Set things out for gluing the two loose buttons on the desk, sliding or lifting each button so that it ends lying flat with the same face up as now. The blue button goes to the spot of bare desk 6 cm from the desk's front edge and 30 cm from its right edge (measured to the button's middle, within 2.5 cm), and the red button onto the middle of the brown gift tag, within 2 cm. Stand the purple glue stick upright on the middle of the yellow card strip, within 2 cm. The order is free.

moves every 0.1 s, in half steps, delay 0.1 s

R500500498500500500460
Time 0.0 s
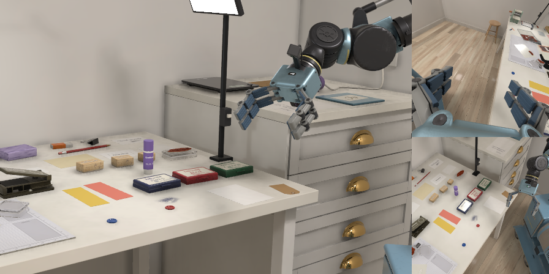C513 R529571587448560440426502567120

R486506497500502500460
R466514497500504500460
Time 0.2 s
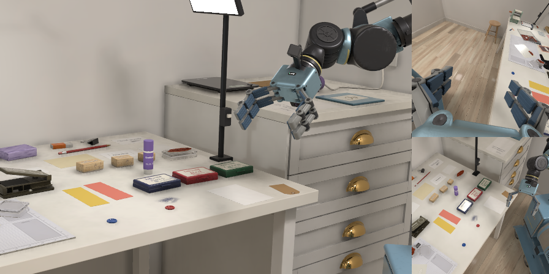C513 R529571587448560440426502567117

R439526496500508500460
R417536498500510502468
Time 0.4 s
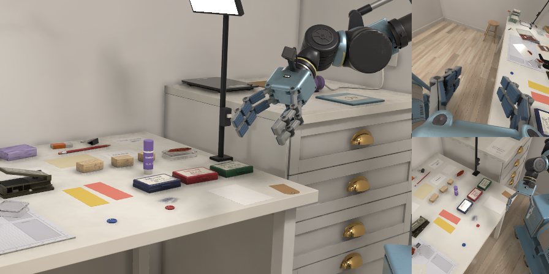C513 R525573587446560440427502568082

R401542497500512502500
R394544500500514502500
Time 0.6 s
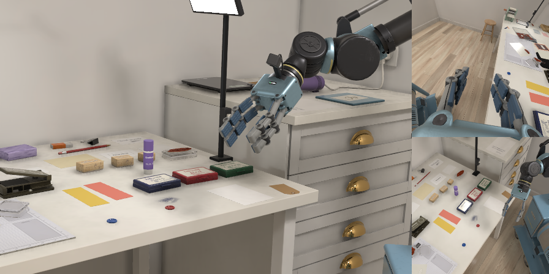C513 R515577587444559442429502571061

R393544498500514502500
R393544498500514502500
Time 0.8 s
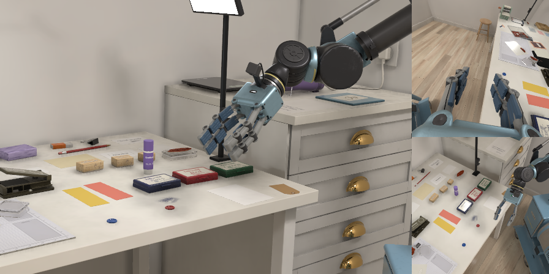C513 R505581587441559445433502574061

R393546498502514502500
R394546500502514502500
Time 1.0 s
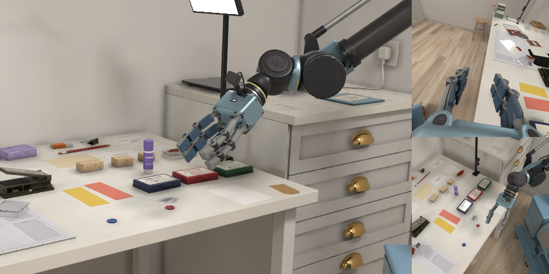C513 R494586587438558447436501577061

R394546500500514502500
R393546498500514502500
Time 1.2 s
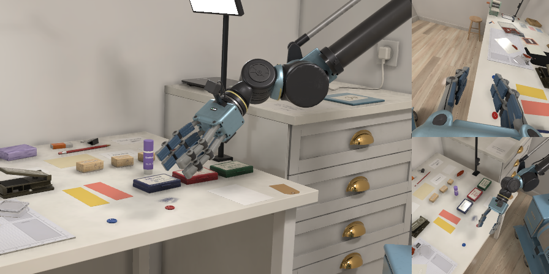C513 R483591587435558451440501580061

R397544497500514502500
R407538499500514502500
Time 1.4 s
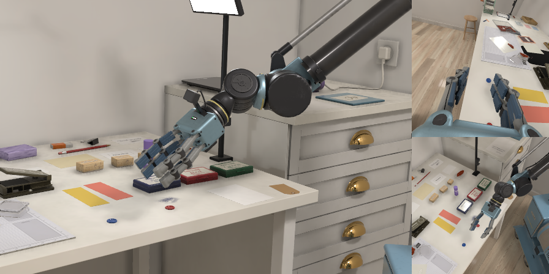C513 R472596587433557453443500582061

R428534499500510502500
R447532497502508500500
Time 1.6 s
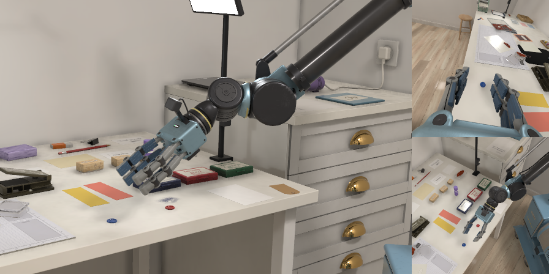C513 R463600587430557456447500585061

R464532497
R473534494500502500500
